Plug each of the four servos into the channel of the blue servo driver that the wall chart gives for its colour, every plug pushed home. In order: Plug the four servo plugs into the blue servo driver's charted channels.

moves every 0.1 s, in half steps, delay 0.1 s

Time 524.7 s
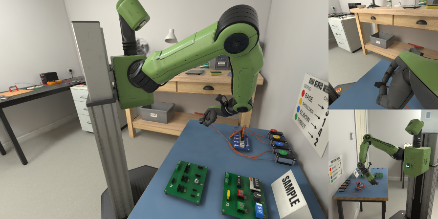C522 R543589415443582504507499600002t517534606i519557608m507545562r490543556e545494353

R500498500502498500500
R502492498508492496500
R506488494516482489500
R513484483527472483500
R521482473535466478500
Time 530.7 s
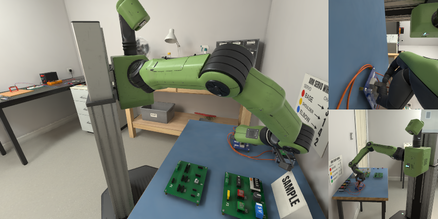C522 R577593384530561573410493543002t517534606i518557608m507545563r490543556e534514334

Rt502516491i503485490
R498504496t503518490i504483489m500501499
R500506496t503520488i504481487
R500508496t504521486i504480485
R500508498
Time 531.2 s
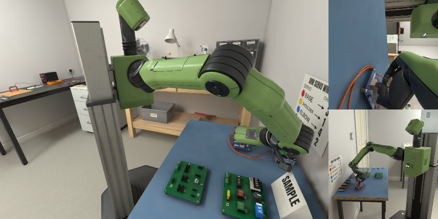C522 R576593383530561573410493543002t516535606i519558608m507545562r490543556e534515334

R500510498
R500512498t505521487
R498512498500500500500
R498510500
R498510500498502498500
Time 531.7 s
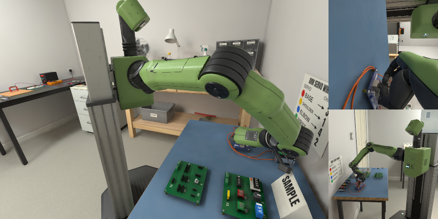C522 R576594383530561573410493542002t515535606i519558608m507545562r490543556e534516334

hold
hold
hold
R500502500t505516491i503483489
Rt502506497i501494497
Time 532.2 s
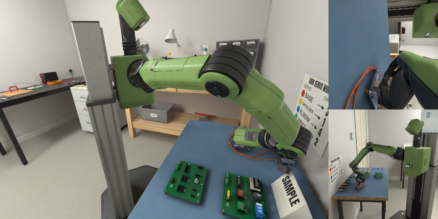C522 R576595383531562573410494543002t515535606i519558608m507545562r490543556e534515334

Rt500499500i500501500
R500502500t500498500i500502500
Rt500496501i500504500
Rt500497500
Ri499503500m500499502r500499502
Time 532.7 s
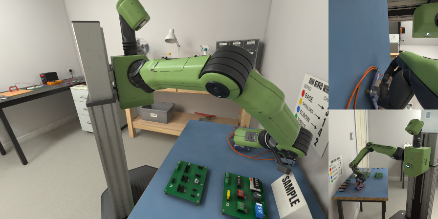C522 R576595383531562573410494543007t515532606i519561608m507545562r490543556e534515334

Rt501500500m500499506r500498506
R500498500500498502500t502497500i499503499r500497507
R498492494498496506500m500500506r500498506
R495484488497494514500m499500506r500499504
R489474484497490522500m499499505r500500503
